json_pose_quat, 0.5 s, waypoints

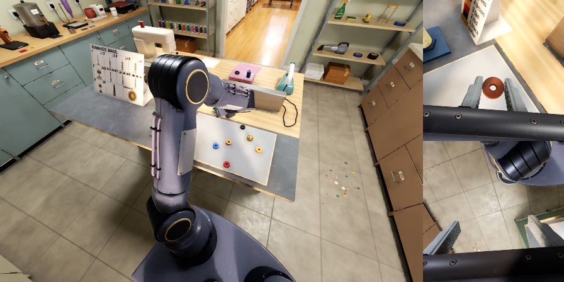R 179 -279 350, 0 0 -100, 0 100 0, 110. L 531 356 153, 25 66 -71, 94 -35 0, 34. Camera 33 43 653, 51 36 -78, 57 -82 0
{"right": {"position": [0.179, -0.279, 0.350], "rotation": [0.001, 0.000, -1.000, 0.000], "gripper": 0.110}, "left": {"position": [0.531, 0.356, 0.153], "rotation": [0.218, -0.759, -0.526, -0.316], "gripper": 0.034}}

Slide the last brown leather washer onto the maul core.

{"left": {"position": [0.432, 0.500, 0.240], "rotation": [0.256, -0.692, -0.610, -0.287], "gripper": 0.001}}
